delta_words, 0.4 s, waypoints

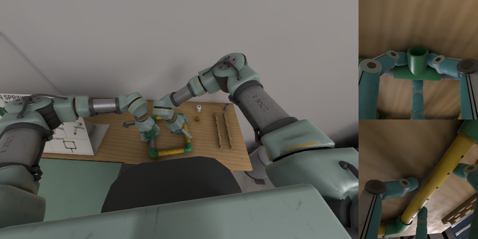R 19 588 361, 37 92 9, 92 -38 13, 70, tips 0 -9 142, 48 36 147, -47 37 147. L -162 584 335, 6 100 -4, -64 7 76, 29, tips 0 20 145, 19 -11 146, -22 -14 146. Base. Head -7 53. Camera 601, 0 80 60, 100 0 0

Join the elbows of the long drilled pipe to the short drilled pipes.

R right 0 tipaway 0 open 59t500443502i515501500m481501499 L right 2 down 3 near 1 tipaway 0 close 15t500470481i458518467m542526464 B500500500 E500500
